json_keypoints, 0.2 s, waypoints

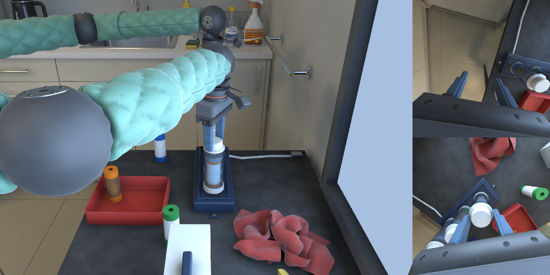R 838 104 971, -1 0 -100, -56 -83 0, 51. L 871 453 1002, 0 0 -100, -9 -100 0, 60. Camera 743 -679 1416, 8 87 -48, 100 -9 0
{"right": {"points": [839.0, 104.1, 1090.7, 857.9, 133.6, 970.7, 818.7, 75.0, 970.8]}, "left": {"points": [870.8, 453.2, 1121.6, 867.0, 413.4, 1001.7, 874.4, 492.6, 1001.5]}}

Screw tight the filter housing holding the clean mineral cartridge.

{"right": {"points": [838.2, 104.9, 1091.1, 842.8, 139.5, 971.0, 832.0, 69.8, 971.2]}, "left": {"points": [870.6, 453.1, 1121.8, 866.8, 413.3, 1001.9, 874.2, 492.5, 1001.7]}}
